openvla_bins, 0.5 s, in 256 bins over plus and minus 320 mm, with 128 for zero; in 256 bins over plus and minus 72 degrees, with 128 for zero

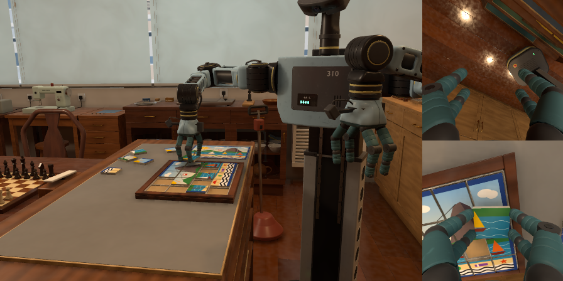R -75 54 1273, 1 97 23, 37 -22 90, 50, tips 19 -35 131, 19 32 131, -19 32 131, -19 -34 131. L 306 47 741, 2 97 22, -36 -20 91, 75, tips 19 46 130, 19 -46 131, -19 -46 131, -19 46 131. Base. Camera 397, -2 -97 -22

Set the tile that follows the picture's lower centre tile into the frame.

147 133 108 128 114 125 81 128 128 128 128 128 128 128 128 128 128 128 128 128 128 128 128 128 128 172 128 128 128 128 128 128 128 128 128 128 128 128 128 128 128
